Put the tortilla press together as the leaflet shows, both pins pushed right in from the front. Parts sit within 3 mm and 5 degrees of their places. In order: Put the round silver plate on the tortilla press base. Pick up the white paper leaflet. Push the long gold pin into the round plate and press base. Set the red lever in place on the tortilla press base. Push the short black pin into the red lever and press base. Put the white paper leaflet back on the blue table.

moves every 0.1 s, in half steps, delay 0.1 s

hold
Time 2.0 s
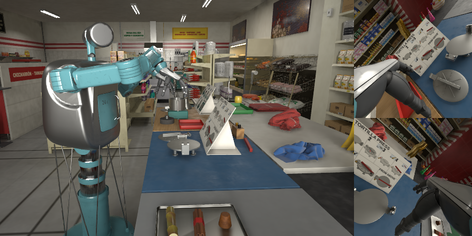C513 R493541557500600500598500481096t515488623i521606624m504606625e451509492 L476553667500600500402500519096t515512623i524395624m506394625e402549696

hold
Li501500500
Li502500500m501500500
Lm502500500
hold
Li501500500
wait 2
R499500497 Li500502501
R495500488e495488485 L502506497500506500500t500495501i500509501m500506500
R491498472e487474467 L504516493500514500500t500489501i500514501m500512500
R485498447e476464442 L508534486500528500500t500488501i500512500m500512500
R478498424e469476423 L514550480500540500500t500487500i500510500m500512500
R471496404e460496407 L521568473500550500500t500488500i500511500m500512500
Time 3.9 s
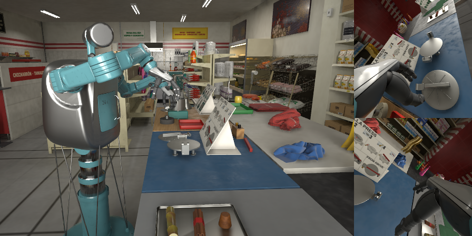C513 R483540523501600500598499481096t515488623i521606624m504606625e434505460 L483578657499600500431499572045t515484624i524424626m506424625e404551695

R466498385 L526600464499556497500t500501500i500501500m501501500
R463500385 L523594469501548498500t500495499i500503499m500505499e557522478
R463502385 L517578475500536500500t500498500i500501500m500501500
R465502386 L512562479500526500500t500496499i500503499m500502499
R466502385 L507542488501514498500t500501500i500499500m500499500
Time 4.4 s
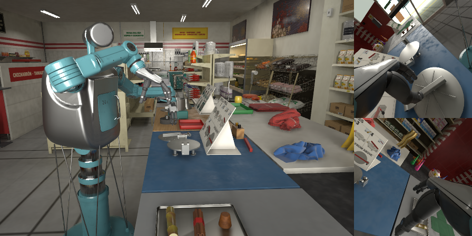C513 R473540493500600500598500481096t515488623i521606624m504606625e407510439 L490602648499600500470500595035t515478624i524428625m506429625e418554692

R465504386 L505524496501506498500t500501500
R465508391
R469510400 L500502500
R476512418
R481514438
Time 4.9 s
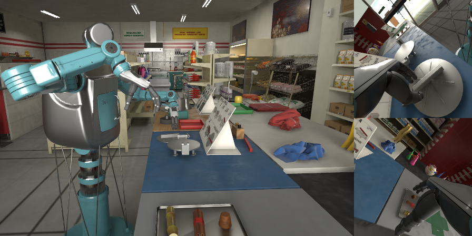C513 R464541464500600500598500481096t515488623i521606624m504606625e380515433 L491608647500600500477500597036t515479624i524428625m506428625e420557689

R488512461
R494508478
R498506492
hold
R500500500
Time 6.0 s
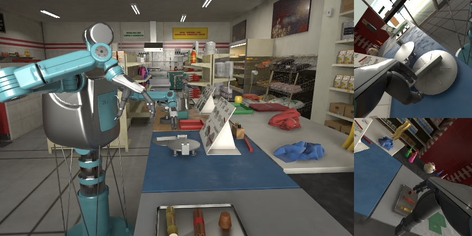C513 R461544454500600500598500481096t515488623i521606624m504606625e372516433 L490608644500600500477500597036t515479624i524428625m506428625e420557689

L475492436500506500500
L474496434
L477502445497504501500
L482508459
L489508475
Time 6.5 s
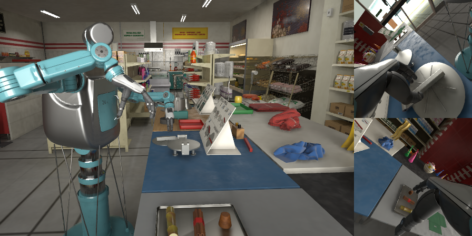C513 R461544454500600500598500481096t515488623i521606624m504606625e372516433 L483607629500600500481500598036t515479624i524428625m506428625e420560687

L495508485500500500500
hold
hold
hold
L500506500
L500512500
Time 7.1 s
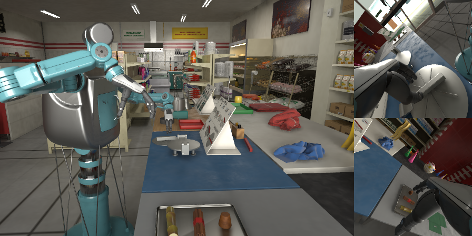C513 R461544454500600500598500481096t515488623i521606624m504606625e372516433 L482608626500600500481500598036t515479624i524428625m506428625e420561686

L500520500
L498526499500502500500
L498532499
L500534500
L500532500
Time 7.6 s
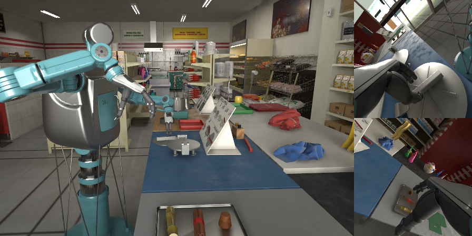C513 R461544454500600500598500481096t515488623i521606624m504606625e372516433 L482614626500600500482500598036t515479624i524428625m506428625e419564685

L500526500
L500518500
L500510500
L500504500
hold
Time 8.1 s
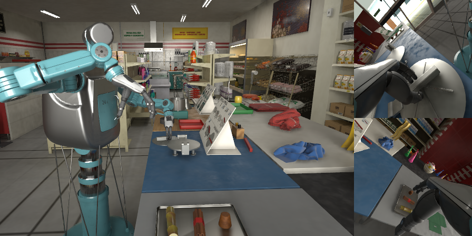C513 R461544454500600500598500481096t515488623i521606624m504606625e372516433 L482620626500600500481500598036t515479624i524428625m506428625e419566683

hold
L500502500t500498500i500502500m500502500
Lt500492500i500508500m500508500
Lt500489500i500511500m500511500
Lt500489500i500512500m500511500
Lt500491500i500505500m500504500
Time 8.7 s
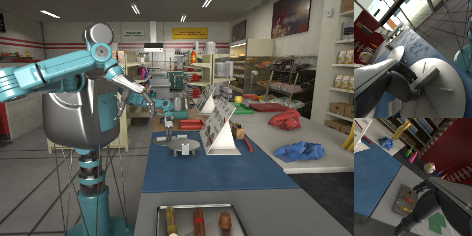C513 R461544454500600500598500481096t515488623i521606624m504606625e372516433 L482620626500600500482500598019t515470624i524437625m506437625e419566683

Lt500501500i500505500m500504500
Lt501489496i499506498m500506497
Lt503474489i498513495m499513494
L497496501t504466483i497517492m499516491
L494488503t504467484
L482478508t504466483i496518492m499517491
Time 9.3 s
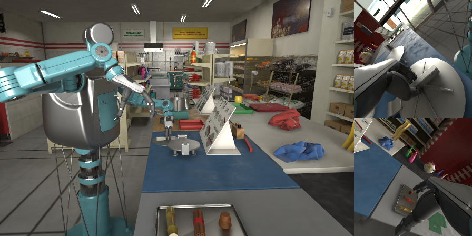C513 R461544454500600500598500481096t515488623i521606624m504606625e372516433 L482620626500600500482500598010t515466623i524441625m507441625e418566683

L474470512t504467485i496518493
L478468510t504469485i497517493m498516492
L488462505t503471487i497516494m498515493
L496472502t503473488i497514494m498514493
Lt503475490i497513495m498513494
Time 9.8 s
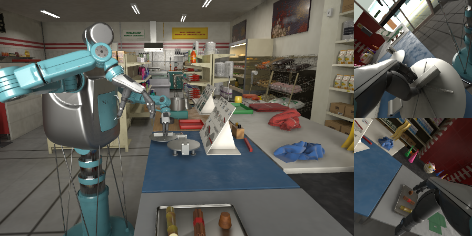C513 R461544454500600500598500481096t515488623i521606624m504606625e372516433 L477613628500600500482500598010t515466624i524441625m508441625e415561688

L500496500t503477491i497512495
Lt503478492m498512495
Lt503479492i497511496
Lm499510495
hold
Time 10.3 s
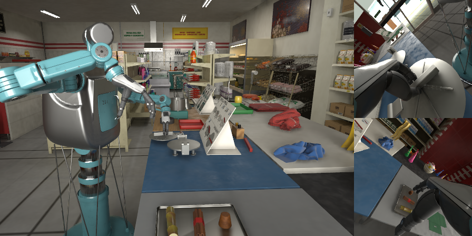C513 R461544454500600500598500481096t515488623i521606624m504606625e372516433 L477613629500600500481500598011t516467624i523441625m506442625e415560688

L500490500m500510495
L501478498t502477491i498513495
L500456496500496500500
L501432494500492500500
L506412490502486501500
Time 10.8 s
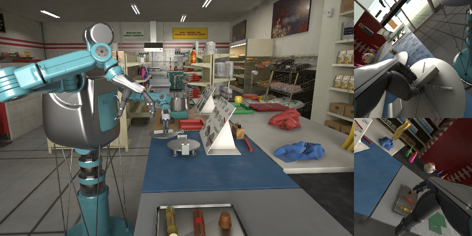C513 R461544454500600500598500481096t515488623i521606624m504606625e372516433 L478607628500600500480500598011t516467624i523441626m507442625e416559689

L511396481503478499500
L517394471503468499500
L522404459503458502500
L528424449503450502500e558512472
L534444439503446502500
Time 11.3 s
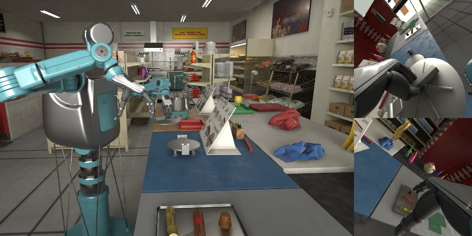C513 R461544454500600500598500481096t515488623i521606624m504606625e372516433 L482583621499600503454497589011t516467624i523441625m507442625e423551691

L538466432503442502500
L542486429503440502500t501478491i498512495
L541506427501438503500
L541520427501438503500
L542534425502440504500t501477491m499511494
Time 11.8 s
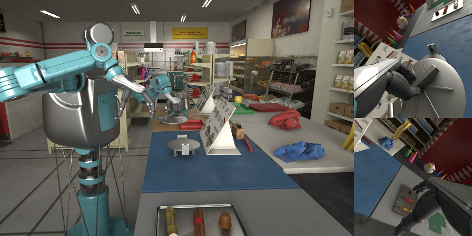C513 R461544454500600500598500481096t515488623i521606624m504606625e372516433 L492579603494600504415493553011t516467624i523441625m507441625e442561674

L542546425502440504500
L540556428502444504500
L536560435502448504500t502476490i498513495m499512494
L530558446501456503500
L523554458500468500500t502475490
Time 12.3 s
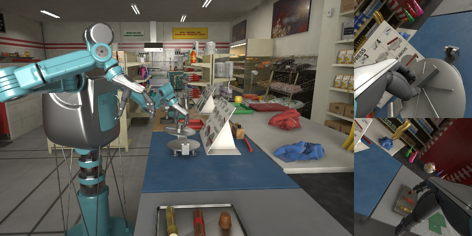C513 R461544454500600500598500481096t515488623i521606624m504606625e372516433 L502593585488599502401488505011t515466624i523441625m507441625e452570647

L515542474500482500500
L508526486500492500500
L503512495
L499504497
hold
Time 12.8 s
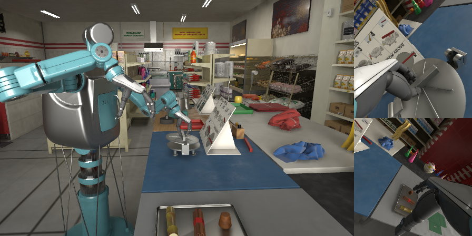C513 R461544454500600500598500481096t515488623i521606624m504606625e372516433 L505601580488599501401488493010t515466624i523441625m507441625e451573638

hold
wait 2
L500502500499502502500
L502508501496506502500
L503510502
L504508500
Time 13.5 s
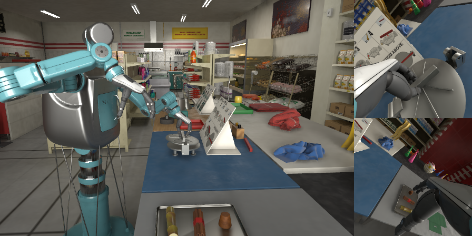C513 R461544454500600500598500481096t515488623i521606624m504606625e372516433 L505603580487599500401487495010t515466624i523441625m507441625e451574639

L509504501
L512502500
L514498499
L514498499501500498500
L506502501501500491500
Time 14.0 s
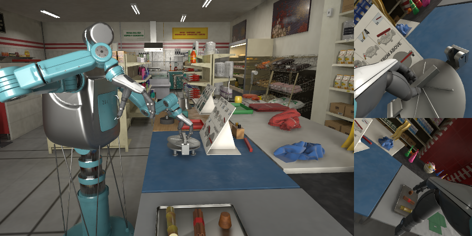C513 R461544454500600500598500481096t515488623i521606624m504606625e372516433 L507605580487599499401487496010t515466624i523441625m507441625e451574638

L496504500501500487500
L488508500499500486500t501476491m498512494
L488508500499500486500
L490510501500500488500i499512496
L490508501501500494500
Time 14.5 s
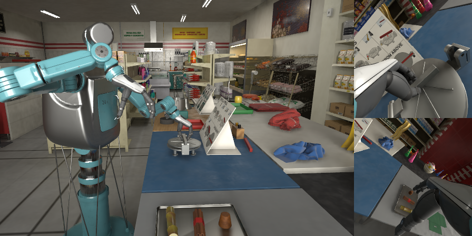C513 R461544454500600500598500481096t515488623i521606624m504606625e372516433 L507607580497600500400497495011t515467624i523441625m506442625e448576641

L494506503
L498500503501500498500t501477491i498511496m500512494
hold
Lt501479492i498510497m499511495
Li498510496
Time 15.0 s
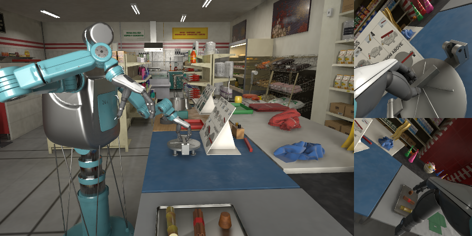C513 R461544454500600500598500481096t515488623i521606624m504606625e372516433 L506609580501600500400501495011t515467624i524441625m507441625e446577642

Lt501480492
Lm500510495
hold
Lt502477491m499512494
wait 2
L499504502t501488496i499506498m500506497
Lt501500500i500501500m501500500
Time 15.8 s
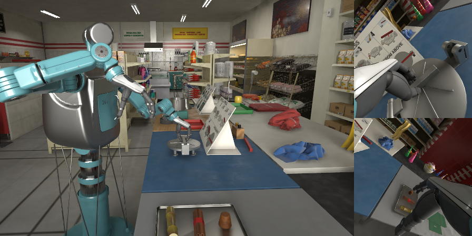C513 R461544454500600500598500481096t515488623i521606624m504606625e372516433 L506609580501600501400501496011t515467624i524441625m505441625e446577642

L499504502t500501500i500499500m501499500
Lt500501500i500498500m500498500
Lt500501500i500498500m500498500
Lt500502500i500497500m500497500
Lt499509500i500490500m500492500
Lt499513500i500486499m500490500
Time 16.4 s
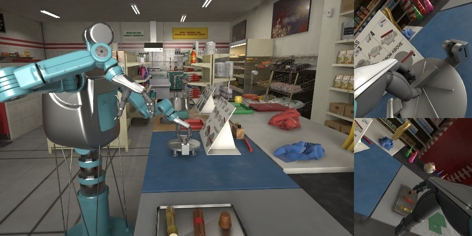C513 R461544454500600500598500481096t515488623i521606624m504606625e372516433 L506609581501600501400501495016t516469624i524439625m506438625e446577642

Lt499514500i499486499m500492500
Lt500511500i499494500
L500500500i500501501
R500494500 L500494500t500500501i500501500
R500486500 L500482500t500497500
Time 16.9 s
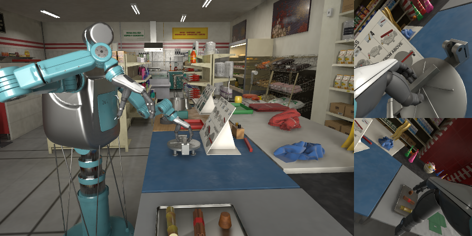C513 R461544454500600500598500481096t515488623i521606624m504606625e372516433 L506609581500600501400500495043t515484624i524424625m506428625e446577642

R500480500 L500460500t501488499i500502500m500504499
R500478500 L500440500t502480496i499507499m500508497
R500478500 L501420498t500500501i500499500m500499500
R500484500 L501408498t499505501i500500501e537470489
R500492500 L500406500
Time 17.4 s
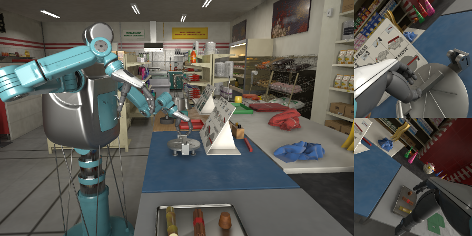C513 R461539454500600500598500481096t515488623i521606624m504606625e374516433 L506598581501600500400501495025t516471623i523429624m506433623e449575641

L500416500
L500438500
L500462500
L500482500
hold
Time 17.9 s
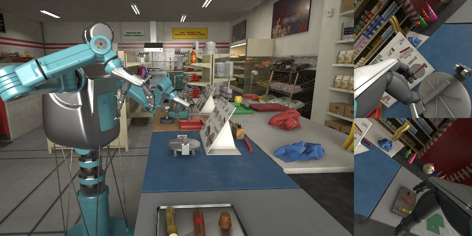C513 R461538454500600500598500481096t515488623i521606624m504606625e374516433 L506579581501600501400501495036t515478624i523428626m506428625e457568638

hold
hold
B500500502
B502502509
B504504518
B506506527
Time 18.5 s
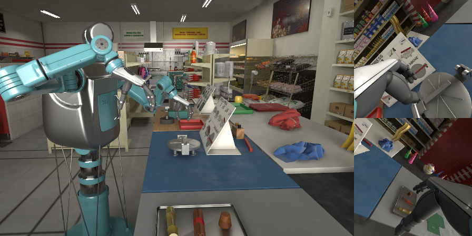C513 R462538455500600500598500482096t515488623i521606624m504606625e376516433 L506578582501600501400501494036t515478624i523428626m506428625e457568638

B508508536
B509509545
B511511553
B512513559
B513514565
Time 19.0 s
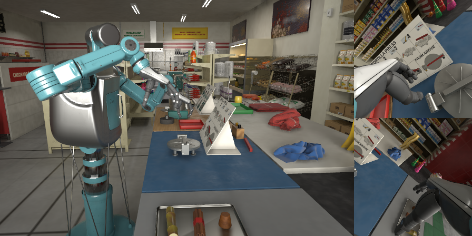C513 R484538474500600500600500497096t515488623i521606624m504606625e402516439 L508578605500600501402501479036t515478624i523428626m506428625e451568654

B514515570
B515516574
B516517577
B516517579
B516517580
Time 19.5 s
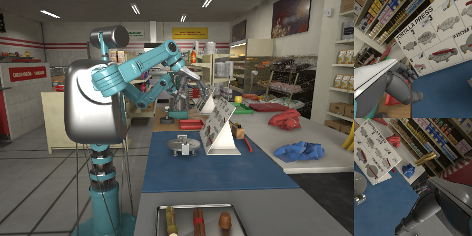C513 R515538515500600500597500524096t515488623i521606624m504606625e445516459 L503578648500600501411501454036t515478624i523428626m506428625e434568679

B516517580
B516517578
B515516575
B514515571
B513514566
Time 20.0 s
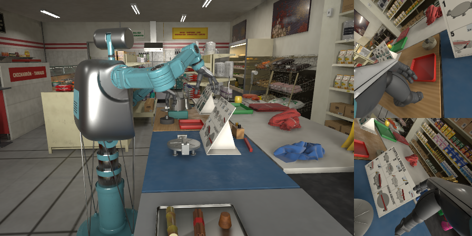C513 R535538568500600500585500552096t515488623i521606624m504606625e485516493 L483578691500600501429500429036t515478624i523428626m506428625e409568700

B512513560
B511512553
B510510546
B508508538
B506506529
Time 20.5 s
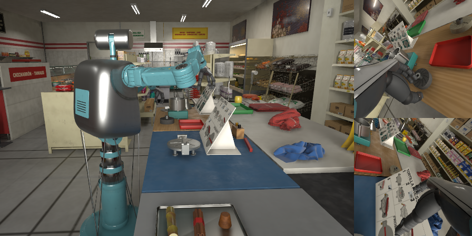C513 R539538609500600500572500570096t515488623i521606624m504606625e507516525 L461578718500600501446500416036t515478624i523428626m506428625e387568711

B504504519
B502502510
hold
hold
hold
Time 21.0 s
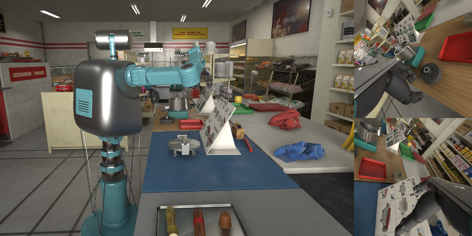C513 R538538621500600500567500574096t515488623i521606624m504606625e512516536 L453578725500600501452500412036t515478624i523428626m506428625e380568713

hold
hold
hold
Ri501500500
Ri502500500m501500500
Rm502500500
hold
Ri501500500
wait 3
R507496500498506503500t500505501i500492501m500494500
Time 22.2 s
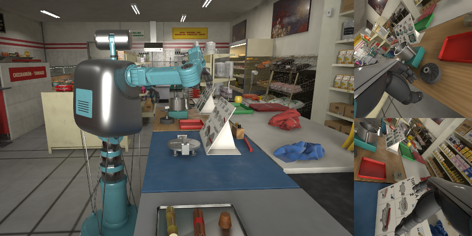C513 R538538621500600500567500574096t515488623i524605624m506606625e511516536 L454578725500600501452501412036t515478624i523428626m506428625e380568713

R514494499494512506500t500510501i500486501m500489500
R531494499489522510500t500512501i500487500m500488500
R550498497486532515500t500513500i500489500m500488500
R570506495485542521500t500512500i500488500m500488500
R583516493483550525500t500512500i500488500m500488500
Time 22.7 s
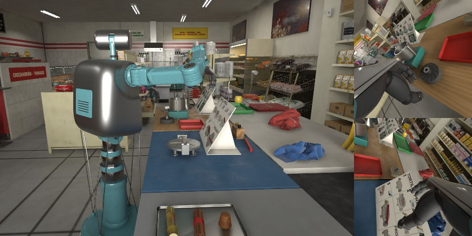C513 R544537621492599494577510563074t515501624i524589625m506592625e515515542 L453578725500600501452501412036t515478624i523428626m506428625e380568713

R590528493484552528500t500512500i500488500m500488500
R594536491487552530500t500511500i500495500m500488500
R592544490490550529500t500509500i500495500m501495500
R586548488491546527500t500502500m501496500
R571548491495538520500t500502500m500498500
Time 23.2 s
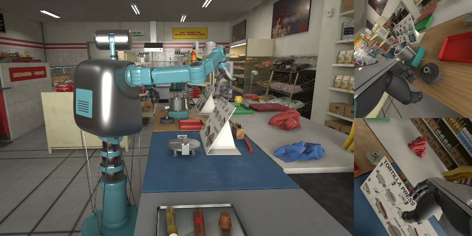C513 R566544618462592493590538521041t515519624i524575625m506575625e522514561 L454578725500600501452501412036t515478624i523428626m506428625e380568713

R553542492496528514500t500505499i500497499m500496499
R534530494499516506500t500501500i500499500m500499500
R518520497499506502500t500501500
R508510498t500499500i500501500
hold
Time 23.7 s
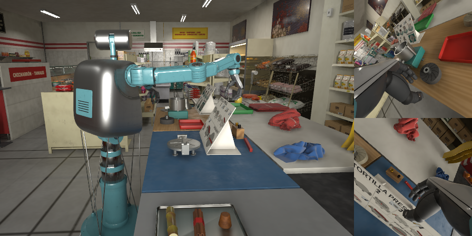C513 R578553617450586500586550500035t515522624i524572625m507572625e524514574 L454578725500600501452501412036t515478624i523428626m506428625e380568713

hold
hold
R498506499
R496512500
R490522497
